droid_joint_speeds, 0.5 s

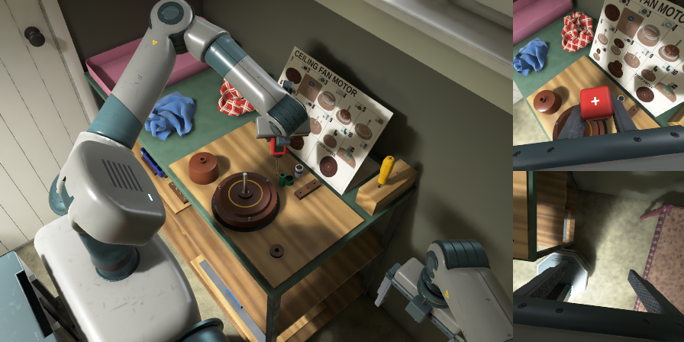R joints -30 125 36 127 -65 73 -127, 448 -337 245, 0 0 -100, 0 -100 0, 128. L joints 117 29 -112 119 -96 99 -41, 587 226 238, 33 47 -82, 82 -57 1, 42. Torso joints 661. Base. Camera 28 -390 1075, 40 51 -76, 79 -62 0

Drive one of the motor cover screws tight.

[0.00, 0.00, 0.00, 0.00, 0.00, 0.00, 0.00, 0.00, 0.01, 0.02, -0.06, 0.05, 0.01, -0.02, 0.10, 0.75, -0.001, 0.000, 0.000, 0.000]
